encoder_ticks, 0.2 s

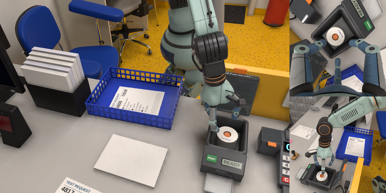R joints -67 44 72 4 54 88, 185 609 129, -16 19 -97, 89 -39 -23, 67, tips 0 -42 147, 36 21 146, -36 21 146. Torso joints 204. Camera 600 990 707, -29 -68 -67, -90 43 -5
1291,2545,2871,2098,2661,3044,67,0,-42,147,36,21,146,-36,21,146,204

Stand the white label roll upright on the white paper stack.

1274,2565,2856,2111,2647,3152,67,0,-42,147,36,21,146,-36,21,146,204
